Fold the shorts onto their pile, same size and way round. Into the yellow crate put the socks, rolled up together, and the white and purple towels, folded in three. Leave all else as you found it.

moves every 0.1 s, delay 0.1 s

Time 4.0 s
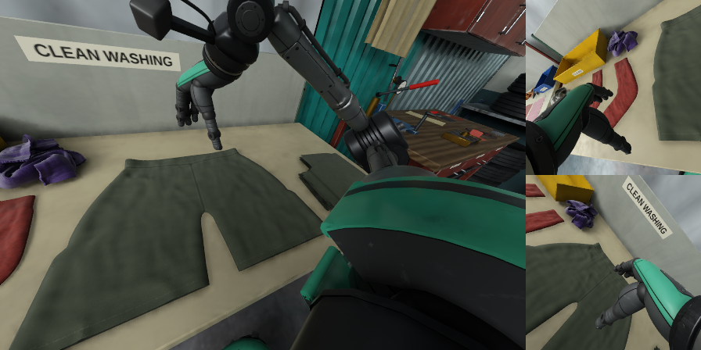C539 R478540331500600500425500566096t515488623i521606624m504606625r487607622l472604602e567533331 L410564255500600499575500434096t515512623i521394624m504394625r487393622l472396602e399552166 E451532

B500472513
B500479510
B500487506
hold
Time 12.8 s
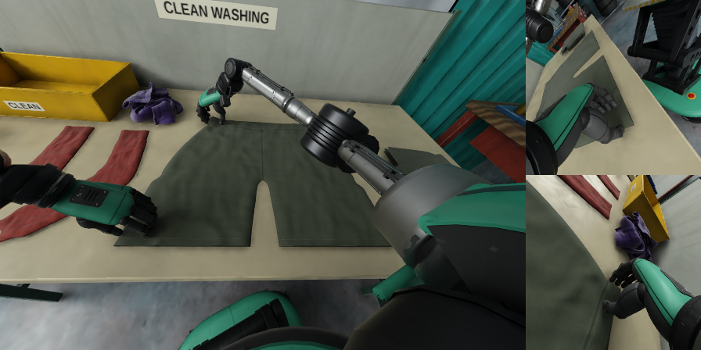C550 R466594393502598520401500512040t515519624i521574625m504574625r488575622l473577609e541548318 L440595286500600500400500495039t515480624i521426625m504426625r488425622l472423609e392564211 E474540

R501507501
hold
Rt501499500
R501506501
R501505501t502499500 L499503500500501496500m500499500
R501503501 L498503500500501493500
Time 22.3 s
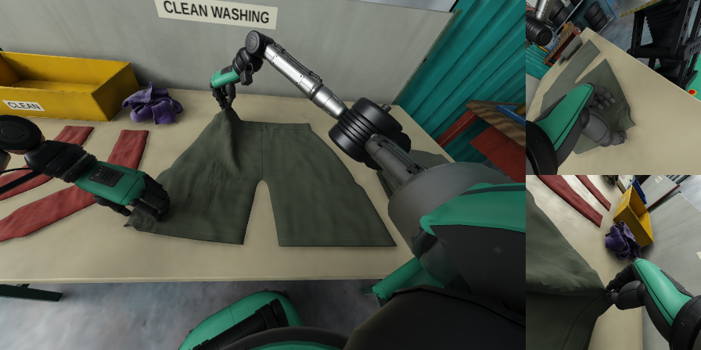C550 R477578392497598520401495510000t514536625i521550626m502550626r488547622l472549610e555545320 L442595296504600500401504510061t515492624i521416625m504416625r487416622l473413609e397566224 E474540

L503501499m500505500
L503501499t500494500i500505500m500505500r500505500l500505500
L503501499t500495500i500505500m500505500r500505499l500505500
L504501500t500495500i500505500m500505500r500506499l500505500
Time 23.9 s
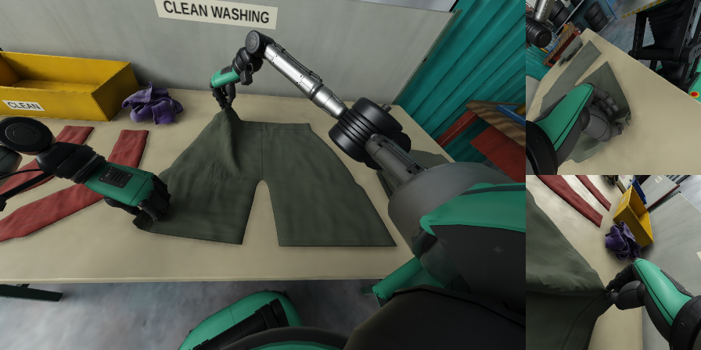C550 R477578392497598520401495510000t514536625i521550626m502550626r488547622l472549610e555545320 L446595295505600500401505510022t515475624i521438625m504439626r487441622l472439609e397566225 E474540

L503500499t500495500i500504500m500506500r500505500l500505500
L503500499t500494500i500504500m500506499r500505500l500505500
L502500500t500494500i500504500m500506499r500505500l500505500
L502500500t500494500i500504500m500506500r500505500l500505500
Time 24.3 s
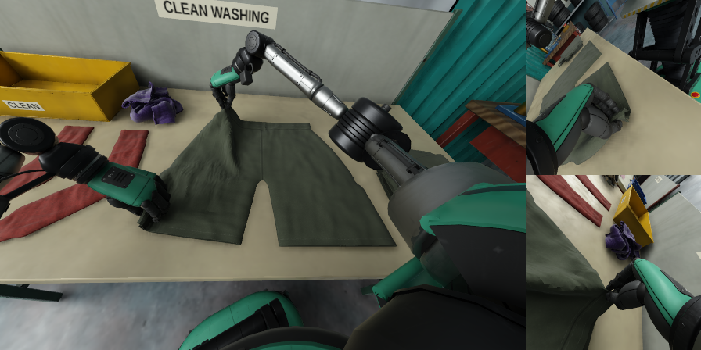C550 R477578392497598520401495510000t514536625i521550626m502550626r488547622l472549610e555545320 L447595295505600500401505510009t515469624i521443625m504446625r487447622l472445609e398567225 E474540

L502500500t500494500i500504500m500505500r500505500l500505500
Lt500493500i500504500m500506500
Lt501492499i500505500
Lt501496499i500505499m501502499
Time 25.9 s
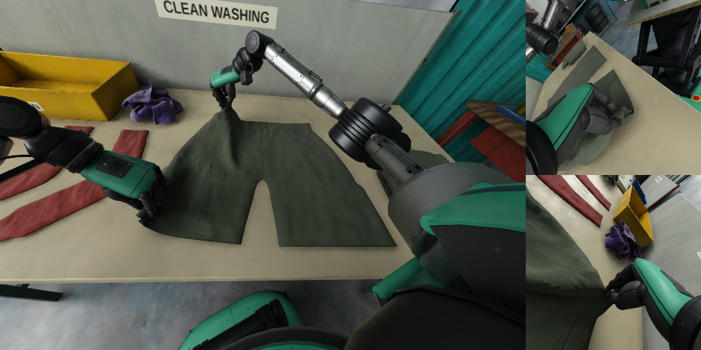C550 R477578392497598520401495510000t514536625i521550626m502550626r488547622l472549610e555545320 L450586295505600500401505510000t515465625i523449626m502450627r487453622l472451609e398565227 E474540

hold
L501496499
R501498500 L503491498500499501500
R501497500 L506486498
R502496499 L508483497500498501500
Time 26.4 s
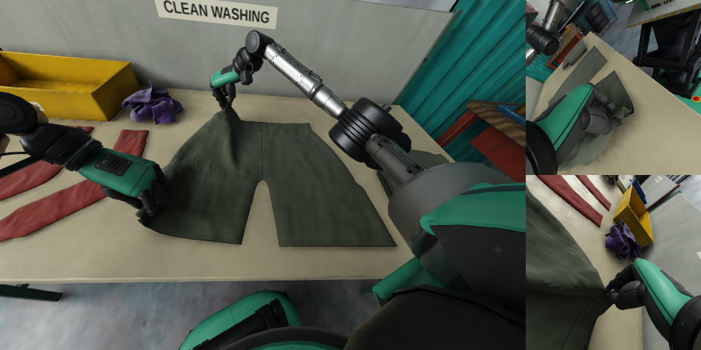C550 R478577392497598520401495510000t514536625i521550626m502550626r488547622l472549610e556545320 L451584294504600500401504509000t515465625i523449626m502450627r487453622l472451609e398564228 E474540

R502496499 L509480496500498500500e498492505
R502496500 L510478496500498500500
R502495500 L512478496500498500500
R502496499 L513478496500498500500
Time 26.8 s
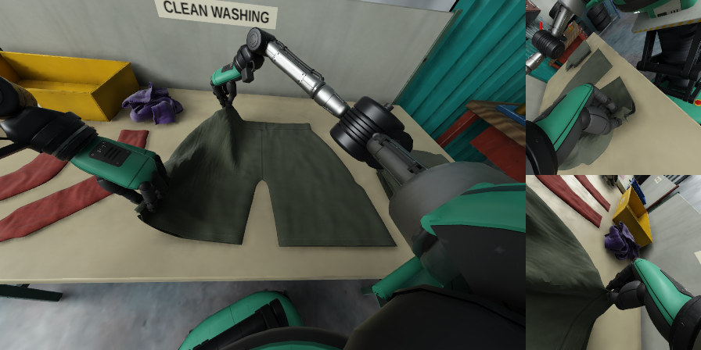C550 R478576392497598520401495510000t514536625i521550626m502550626r488547622l472549610e556544320 L455576293504600500400504507000t515465625i523449626m502450627r487453622l472451609e397562230 E474540

R502496499 L514479496500497500500
R502496500 L514479497
R503495500 L515480497500498501500
R503495500 L515481497500498501500
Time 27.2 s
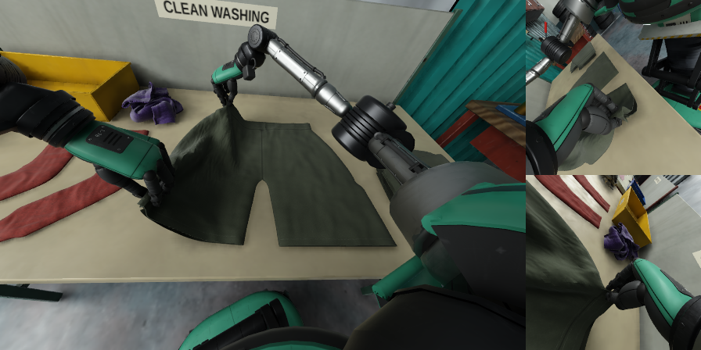C550 R479575392497598520401495510000t514536625i521550626m502550626r488547622l472549610e557544320 L461567292503600500400503503000t515465625i523449626m502450627r487453622l472451609e398560233 E474540

R503496500500499501500 L516482496500498501500
R503496500500498502500 L516482496500498500500
R503496499500498501500 L517483497500498500500
R503495499500498501500 L518484497500498501500
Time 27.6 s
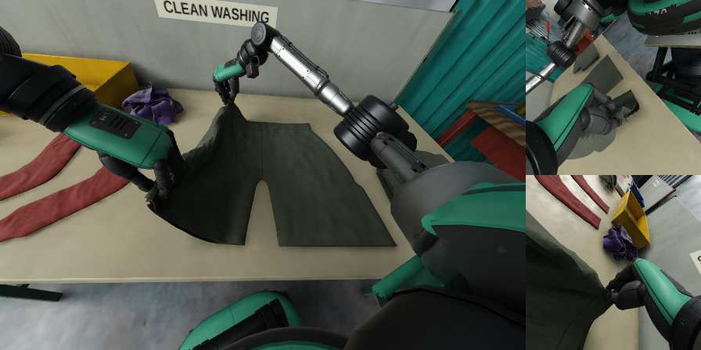C550 R480573392495598520401493508000t514536625i521550626m502550626r488547622l472549610e558544320 L467560291502600500400502501000t515465625i523449626m502450627r487453622l472451609e399557238 E474540

R502495499500498501500 L519484497500498501500
R503496500500498502500 L520484497
R503496499500498501500 L521485498500498500500
R503496499500498501500 L521486498500498501500
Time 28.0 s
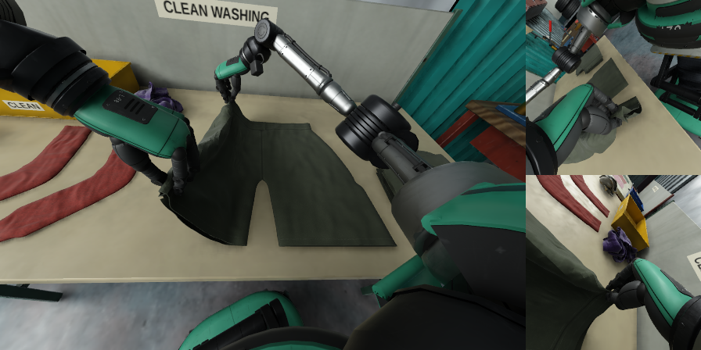C550 R481571392493598520401492506000t514536625i521551626m502550626r488547622l472549610e559543320 L475554290501600500400501498000t515465625i523449626m502450627r487453622l472451609e402554244 E474540

R503495499500498501500 L520487497500498501500
R503496500500498501500 L519488497
R502497500500498501500 L515491498500499500500
R501497500 L511494499
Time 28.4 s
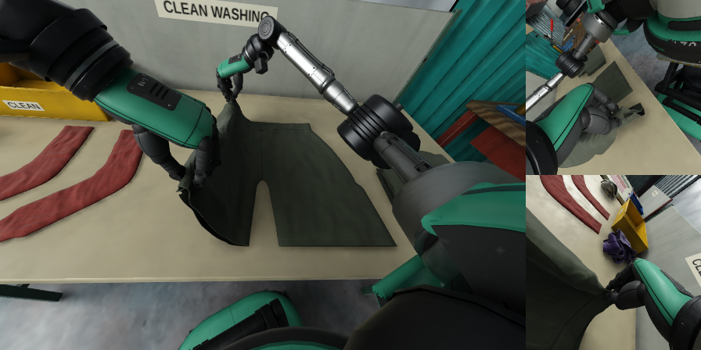C550 R482570392491598520400491503000t514536625i521551626m502550626r488547622l472549610e559543320 L483549289500600500400500496000t515465625i523449626m502450627r487453622l472451609e406550250 E474540

hold
L502498500
hold
hold
L500500499
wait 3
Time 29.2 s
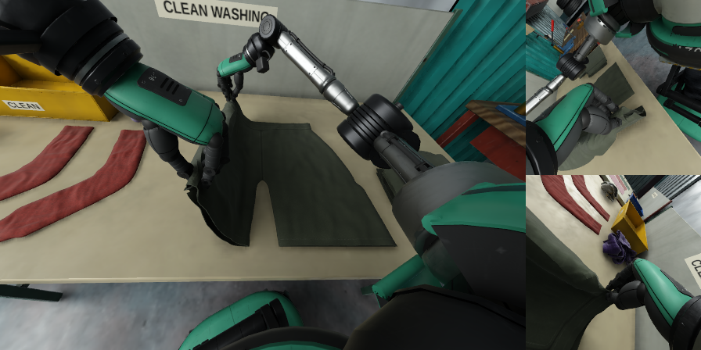C550 R482569392491598519401490502000t514536625i521551626m502550626r488547622l472549610e559543320 L485548289500600500400500495000t515465625i523449626m502450627r487453622l472451609e408549252 E474540

hold
B499498500
B497492500
B493483500
B488474500
B484466500
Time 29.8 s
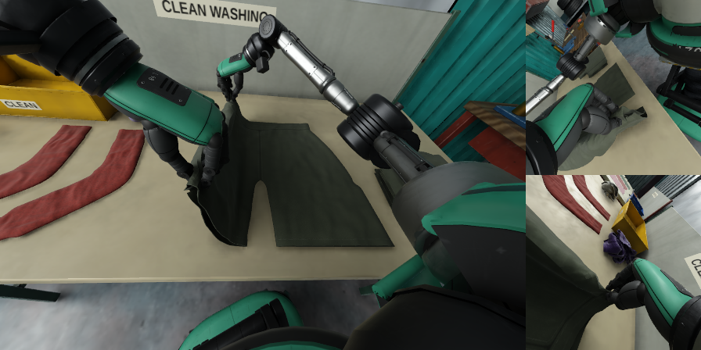C550 R483569392491598519400491502000t514536625i521551626m502550626r488547622l472549610e560543320 L485548289501600500400501495000t515465625i523449626m502450627r487453622l472451609e409549252 E474540

B482459500
R502499499 B480454501
B478452501
B478451500
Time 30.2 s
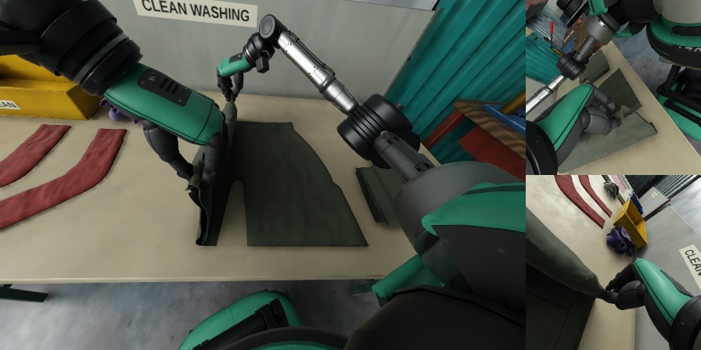C550 R482569392491598520400490502000t514536625i521551626m502550626r488547622l472549610e560543320 L485548289500600500400500495000t515465625i523449626m502450627r487453622l472451609e408549252 E474540

B478452500
B480455500
B482460500
B485466500
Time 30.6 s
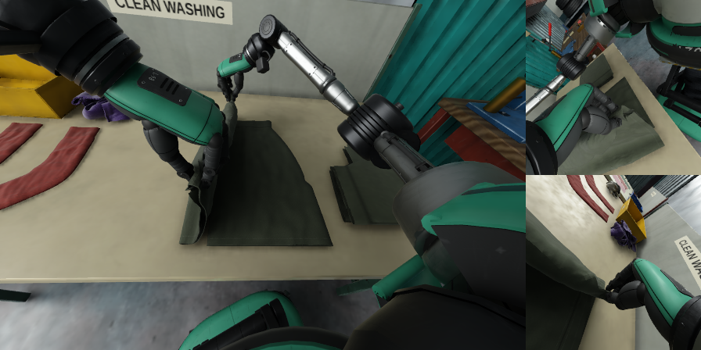C550 R482570392491598519401490502000t514536625i521551626m502550626r488547622l472549610e559543320 L485548289500600500400500495000t515465625i523449626m502450627r487453622l472451609e407549252 E474540

B488474500
B492483500
B496492500
hold
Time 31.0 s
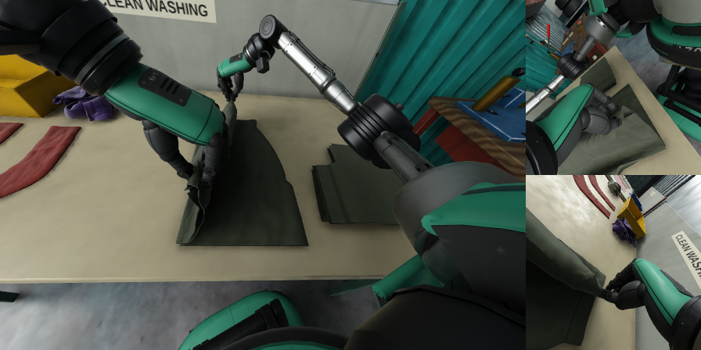C550 R482570392490598519401490502000t514536625i521551626m502550626r488547622l472549610e559543320 L485548289500600500400500496000t515465625i523449626m502450627r487453622l472451609e407549252 E474540

hold
hold
hold
hold
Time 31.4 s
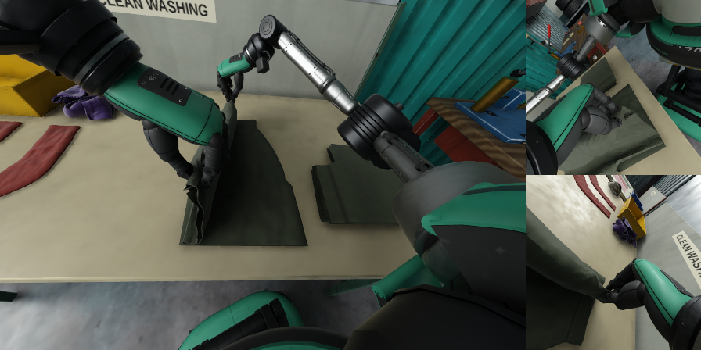C550 R483570392491598519400490502000t514536625i521551626m502550626r488547622l472549610e560543320 L485548289500600500400500495000t515465625i523449626m502450627r487453622l472451609e408549252 E474540

hold
hold
hold
hold
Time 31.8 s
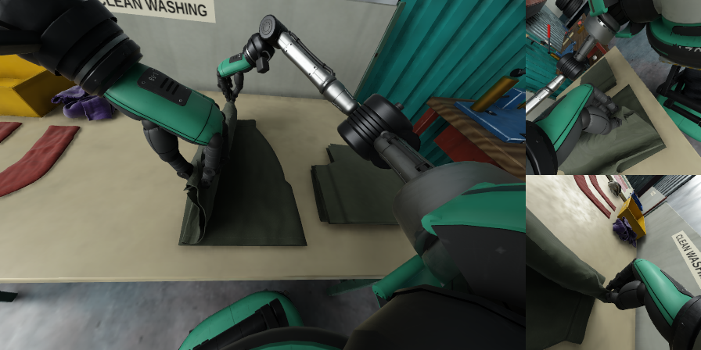C550 R482570392491598519401490502000t514536625i521551626m502550626r488547622l472549610e559543320 L485548289500600500400500495000t515465625i523449626m502450627r487453622l472451609e408549252 E474540

hold
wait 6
R501500500500500501500 L503502500
R503502500 L507504499500500501500
R506504500500499503500 L512508499500500502500
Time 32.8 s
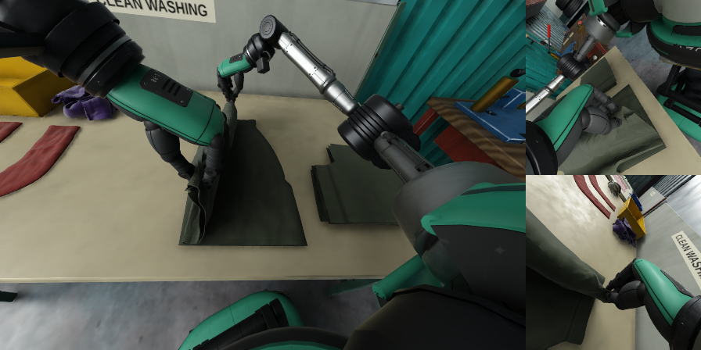C550 R483570392490598519401489502000t514536625i521551626m502550626r488547622l472549610e560543320 L486548290500600500400500495000t515465625i523449626m502450627r487453622l472451609e408549252 E474540

R508504500500499504500 L516510499500500503500
R508505500500499504500 L519512500500500503500
R508506500501499504500 L520513499500500503500
R509507500501498505500 L520515499500500504500
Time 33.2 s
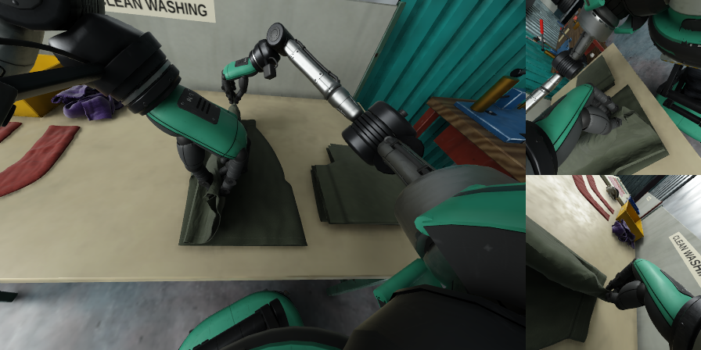C550 R485572392485597519401485501000t514536625i521551626m502550626r488547622l472549610e563546319 L492553289496600499400496495000t515465625i523449626m502450627r487453622l472451609e411549255 E474540

R509507500500498505500 L519515499500500504500
R508507500500499505500 L519515500500500503500
R508507500500499505500 L519516500501500503500
R508508500500499505500 L518517499501500503500
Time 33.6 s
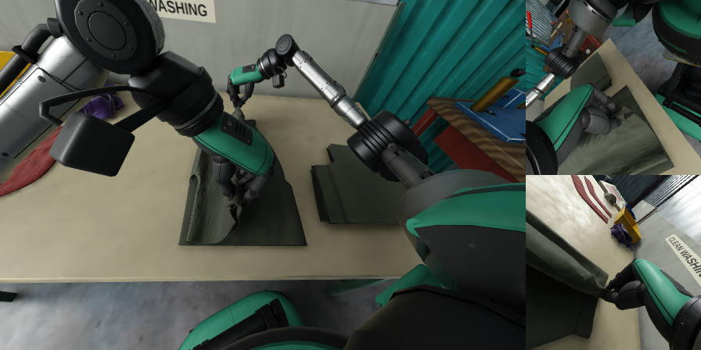C550 R489575392478596520402478499000t514536625i521551626m502550626r488547622l472549610e567549318 L500559289491600499401491496000t515465625i523449626m502450627r487453622l472451609e416550258 E474540

R508508500500498505500 L518517498500500504500
R507508500500498504500 L517517499500500504500
R507508500500499504500 L517517499500500503500
R507509500500499504500 L516517499500500503500
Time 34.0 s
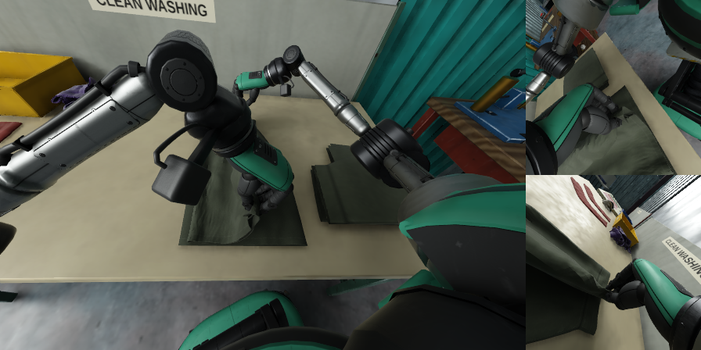C550 R491578392472594519404472496000t514536625i521551626m502550626r488547622l472549610e569552316 L507567289485599499401485496000t515465625i523449626m502450627r487453622l472451609e421551261 E474540

R506509500500499504500 L516518499500500503500
R506509501500498504500 L516518499500500504500
R506509501500498504500 L515519499500500504500
R505510500499498504500 L515519499500500504500
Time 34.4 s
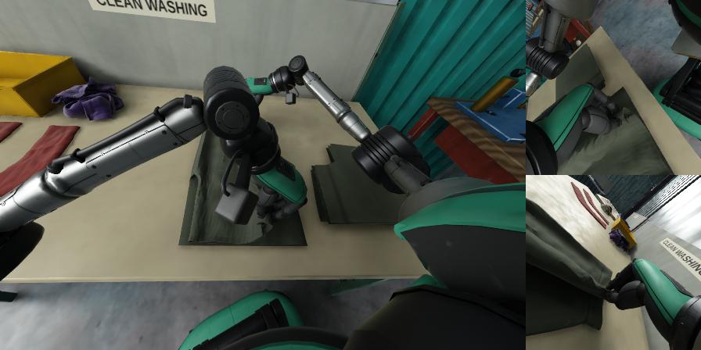C550 R494582392466592518406466495000t514536625i521551626m502550626r488547622l472549610e571555315 L513574289480598499402480496000t515465625i523449626m502450627r487453622l472451609e426552263 E474540

R505510500499499504500 L514520499500500503500
R505510500500499504500 L514520499500500503500
R506511501500498504500 L513520499501500504500
R505509501500498504500 L512519499501500504500e509494505
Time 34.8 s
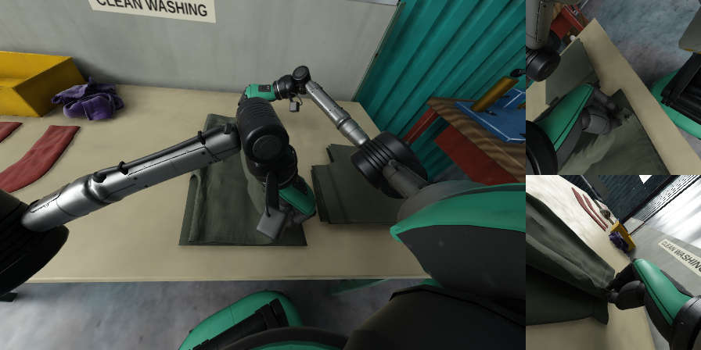C550 R496586392460590517408461493000t514536625i521551626m502550626r488547622l472549610e571558314 L519583289475597498403475496000t515465625i523449626m502450627r487453622l472451609e432553265 E474540

R504509500500499503500 L511518498500500503500e506488506
R503507500500499502500 L508514499500500502500e504488505
R502505500500499502500 L506510499500500501500e503492504
R500502500 Le501495502
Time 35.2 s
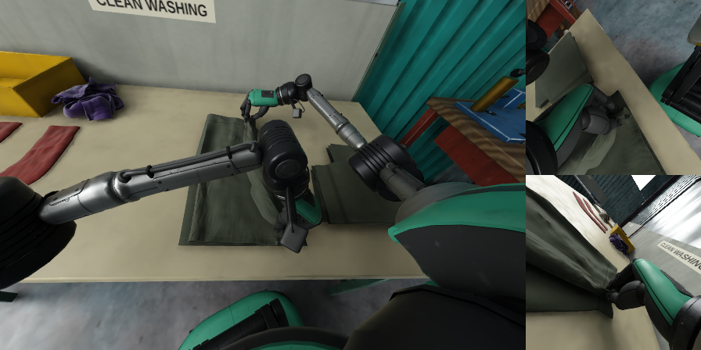C550 R497590393456589516410457491000t514536625i521551626m502550626r488547622l472549610e570560313 L523590289470596499405470496000t515465625i523449626m502450627r487453622l472451609e435550267 E474540

L501502499
L500499499500500500500
R500500500
Rt506540479m503488493r500501500 Lt502475491i497510496m503508496
R501500500500500497500t504527487i499488494m502497496r499508501l498507501 L501500500500500497500t501486495i498501499m501499499r499492501l498492502
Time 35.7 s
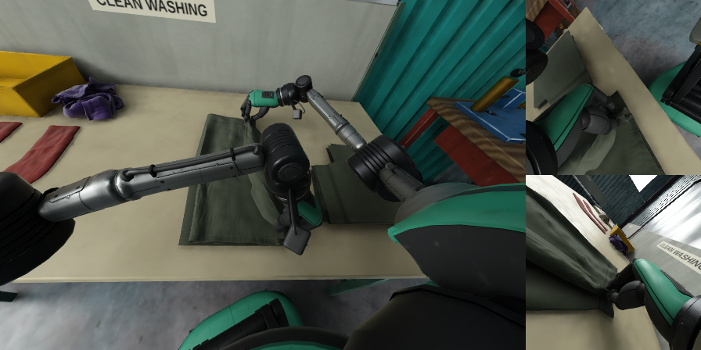C550 R497590393455588516410456491000t514536625i521551626m502550626r488547622l472549610e570560313 L523590289470595499405470496000t515465625i523449626m502450627r487453622l472451609e435549268 E474540

R502499500500500494500t502501497i500510500m500515500r498524503l498519502 L502499500500500494500t500507499i500481502m501485500r499480502l497477502
R502499500501500493500t500479500i500526500m501527500r499532501l499526500 L502499500500500493500t500522499i499474500m501472499r499471501l500470500
R502499499501500493500t500473501i499525500m501521500r500521499l502525499 L501499500500500493500t500527499i499477499m501472498r500475499
R503499499501500493500t500476501i499521499m502515499r502509497 L501500500500500493500t500519500i499484498m501482499r502485498l502488498
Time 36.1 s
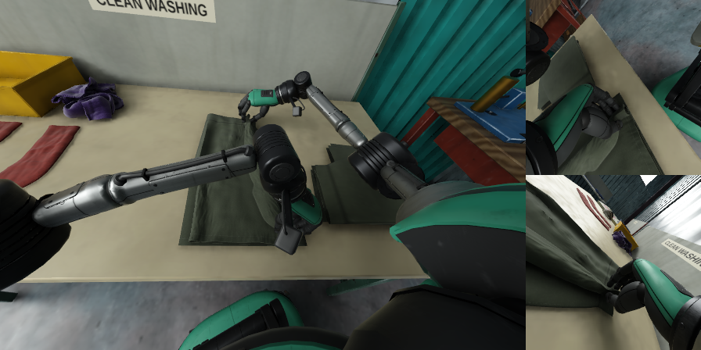C550 R498590393462591516408463491024t515529624i522567626m502569626r486573624l470570611e570558314 L524590289477597499403477496031t515476625i521429627m504431626r486429623l470426611e433551267 E474540

R503499500501500493500t500491500i499508499m501507499r501504498 L502500500500500493500t500507500m500492499r501492499l502493499
R502499500501500493500l501502499 L502499500501500493500m500498500
R502499499500500493500t500501500 L502499501501500493500i500499500r500498500
R502499499500500493500 L501500500500500493500
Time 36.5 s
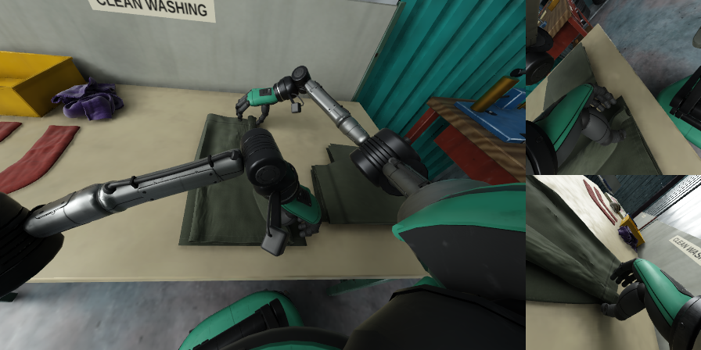C550 R499590393471594517404473491051t515513624i521580625m504580625r487579622l472581609e570557315 L525590289487599500401487496055t515488625i521418625m504418625r487418622l473416610e430554264 E474540

R502499499501500493500 L501500500500500493500
R502499499501500493500 L501500500500500493500
R503499499501500493500 L502499500500500493500
R502499500501500493500 L502500500500499493500
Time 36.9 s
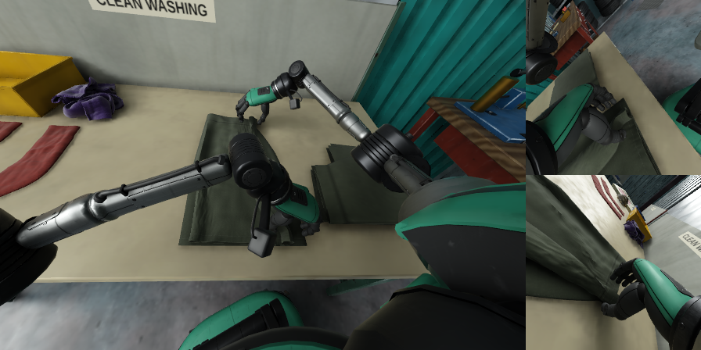C550 R501590392481596518402482491051t515514624i521580625m504580625r487580622l473582609e571555315 L526590289497600500400497496055t515488625i521418625m504418625r487418622l473416610e427557262 E474540

R502499500501500493500 L502500500500500493500
R502500499500500493500 L502500501500500493500
R502499499500500493500 L502500501500500493500
R502499500501500493500e499492503 L502500500501500493500
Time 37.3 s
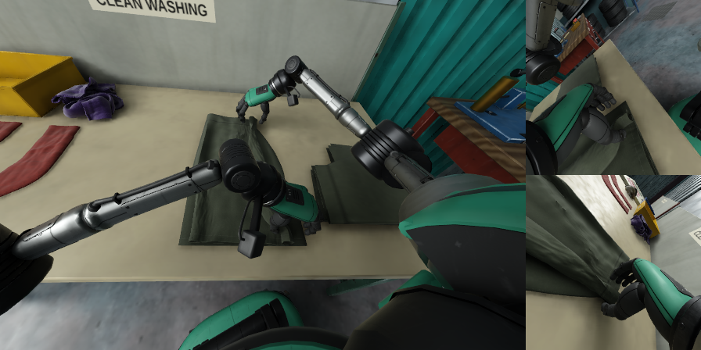C550 R502590392490598519401492491051t515514624i521580625m504580625r487580622l473582609e570553316 L527590290507600500400507495055t515488625i521418625m504418625r487418622l473416610e425561259 E474540

R502500499501500493500 L502500499501500493500
R503499499501500493500 L501499500500500493500
R503500499500500493500 L501499501500500493500
L501500501
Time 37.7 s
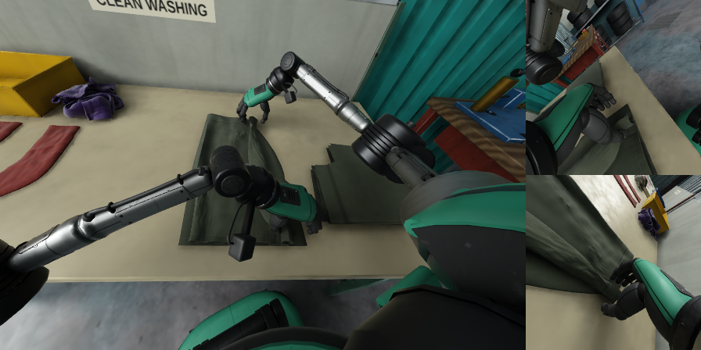C550 R504590392500598520400502490051t515514624i521580625m504580625r487580622l473582609e569550317 L528590290517599501402517495055t515488625i521418625m504418625r487418622l473416610e423565256 E474540

R500499500500500498500 L501501500500500498500
L500500499
hold
hold
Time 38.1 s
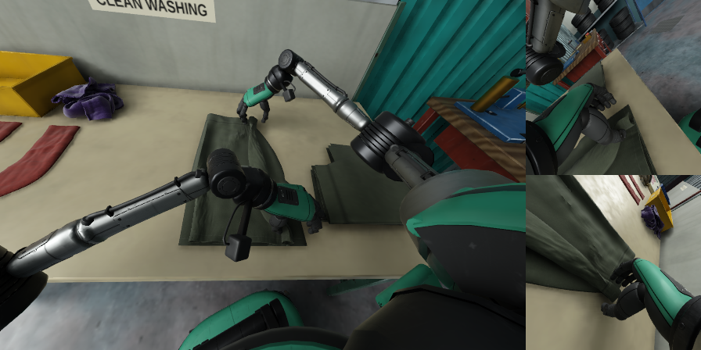C550 R504590392503598520401505490051t515514624i521580625m504580625r487580622l473582609e568549318 L529590290520598501402520496055t515488625i521418625m504418625r487418622l473416610e423566254 E474540

L500500500
hold
R499500499
L500500499
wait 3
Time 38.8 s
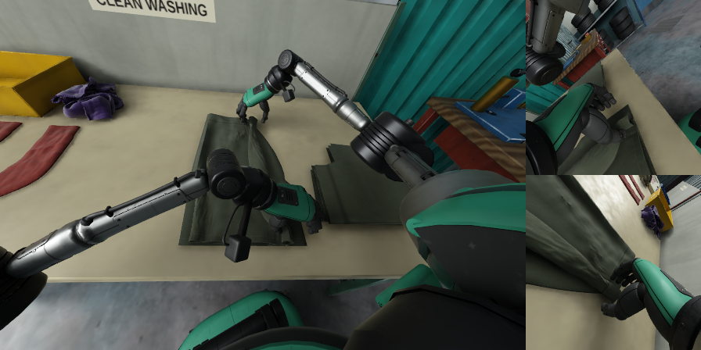C550 R503590392503598520401505490051t515514624i521580625m504580625r487580622l473582609e568549318 L528591290520598501402520496055t515488625i521418625m504418625r487418622l473416610e423566254 E474540

R501500500 L501500501
R502500500 L503500501500500499500
R505500499500500499500 L506500502500500498500
R506500499 L508499502500500497500
R507500499500500498500 L510499502500500497500
